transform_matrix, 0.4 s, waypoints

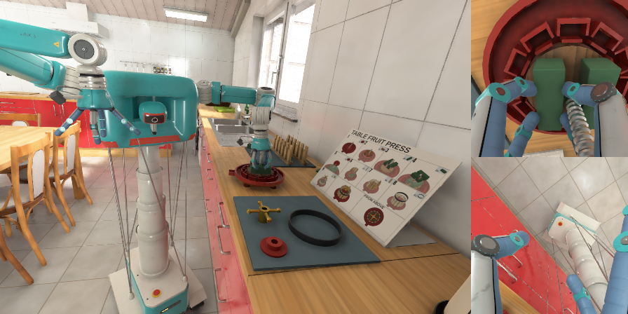R 373 -240 246, 1 1 -100, -95 31 -1, 62, tips 0 -38 123, 95 0 110, 0 38 123, -95 0 110. L 447 331 87, 4 10 -99, -99 -11 -5, 38, tips 0 26 123, 26 0 123, 0 -26 123, -27 0 122. Base. Camera 1059 -322 416, -73 60 -32, 62 78 8
right matrix: -0.312 -0.950 0.008 0.373 -0.950 0.312 0.009 -0.240 -0.011 -0.005 -1.000 0.246; gripper: 0.062; thumb: 0.000 -0.038 0.123; index: 0.095 0.000 0.110; middle: 0.000 0.038 0.123; ring: -0.095 0.000 0.110
left matrix: 0.118 -0.992 0.043 0.447 -0.988 -0.113 0.103 0.331 -0.097 -0.055 -0.994 0.087; gripper: 0.038; thumb: 0.000 0.026 0.123; index: 0.026 0.000 0.123; middle: 0.000 -0.026 0.123; ring: -0.027 0.000 0.122
base: 0.000 0.000 0.000

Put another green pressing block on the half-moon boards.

right matrix: -0.312 -0.950 0.009 0.373 -0.950 0.312 0.009 -0.240 -0.011 -0.005 -1.000 0.246; thumb: 0.000 -0.037 0.123; index: 0.096 0.000 0.109; ring: -0.097 0.000 0.108
left matrix: 0.118 -0.992 0.039 0.446 -0.988 -0.114 0.106 0.331 -0.100 -0.051 -0.994 0.086; gripper: 0.043; thumb: 0.000 0.029 0.123; index: 0.029 0.000 0.123; middle: 0.000 -0.028 0.123; ring: -0.029 0.000 0.122
base: 0.000 0.000 -0.001
